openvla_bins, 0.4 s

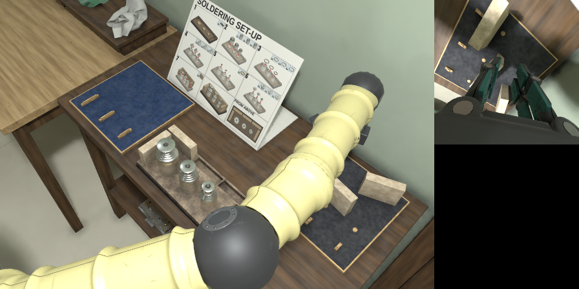R 296 32 1031, -2 61 80, 44 -71 55, 31. Camera 977, 0 -61 -79

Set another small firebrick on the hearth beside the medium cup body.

189 141 118 128 123 121 84
